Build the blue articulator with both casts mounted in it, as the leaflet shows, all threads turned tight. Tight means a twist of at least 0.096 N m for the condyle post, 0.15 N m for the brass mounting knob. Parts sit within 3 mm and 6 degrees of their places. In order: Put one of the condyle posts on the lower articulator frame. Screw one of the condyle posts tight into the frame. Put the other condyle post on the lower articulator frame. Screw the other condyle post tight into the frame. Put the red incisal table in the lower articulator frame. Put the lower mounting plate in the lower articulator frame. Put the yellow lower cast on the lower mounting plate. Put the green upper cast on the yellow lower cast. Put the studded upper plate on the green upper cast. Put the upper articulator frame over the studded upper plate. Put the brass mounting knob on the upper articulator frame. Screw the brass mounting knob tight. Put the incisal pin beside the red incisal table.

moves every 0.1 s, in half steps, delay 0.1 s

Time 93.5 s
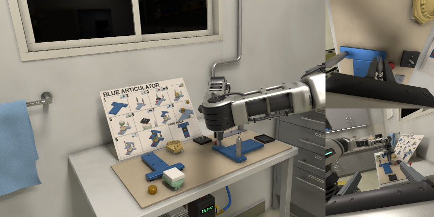C516 R657552503408515464463494593110e731601485 L549604485500600501484499599017e535554414

L501500502498620501500
L501500502500620500500
L503500501500618500500
L503500501499618503500
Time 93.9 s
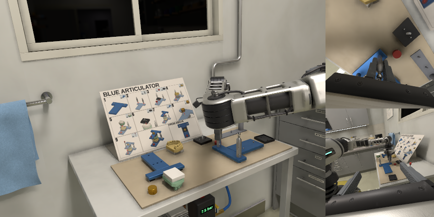C516 R657552503408515464463494593110e731600485 L549604486500600500566500575017e534553415

L503500501499618503500
L502500499500618500500
L502500499500618500500
L502500499498618501500
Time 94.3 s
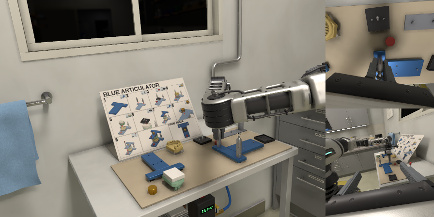C516 R657552503408515464463494593110e731600485 L550604486500600501600500498017e534552415

L502500499498618501500
L502500499501618502500
L501500497501618502500e498490497
L501500497499618503500
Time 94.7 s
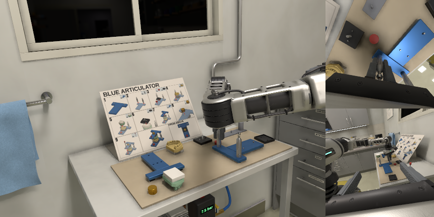C516 R657552503408515464463494593110e731600485 L550604486500600501563500422017e534551415

L499500498499618503500
L499500498499618503500
L499500498499608503500
L499500498501596502500
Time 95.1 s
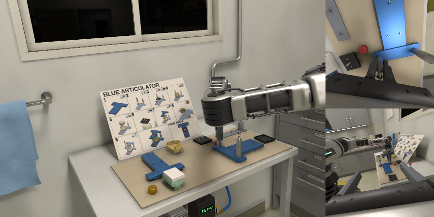C516 R657552503408515464463494593110e731600485 L550604485500600500481500402017e534551415

L499500498501584502500
L500500500501576502500
L500500500501566502500
L500500500500554500500
